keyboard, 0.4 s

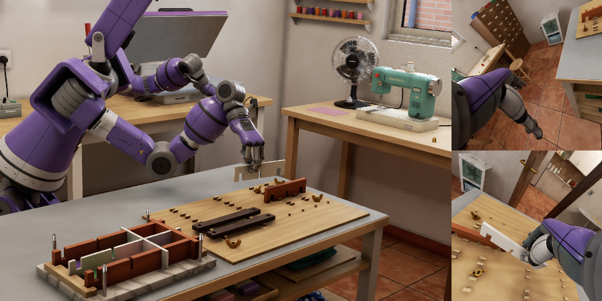R 98 539 1766, 1 100 2, 51 1 -86, 1, tips 16 38 124, 24 55 125, 7 54 126, -10 42 56. L -10 533 2296, 0 100 0, -100 0 7, 96, tips 15 12 123, 21 -106 124, 4 -106 125, -13 -107 122. Base. Camera 654, 1 27 96, 100 -4 0

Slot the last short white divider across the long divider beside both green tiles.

R> a63 r8 s86 e14 l1 x1
